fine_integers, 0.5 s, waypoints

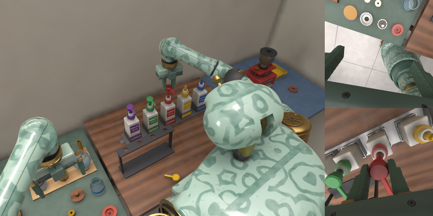R 615 -235 237, 0 0 -100, -30 -95 0, 30. L 388 339 329, 0 0 -100, -1 -100 0, 110. Base. Camera -65 345 993, 55 -44 -71, -61 -79 2
61452,-23534,23686,-31034,4768,-37,2995,38842,33910,32850,31382,-118,-49,11000,0,0,0

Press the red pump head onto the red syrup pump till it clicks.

61470,-23596,21564,-31037,4752,-32,2190,38822,33908,32854,31385,-118,-49,11000,0,0,0
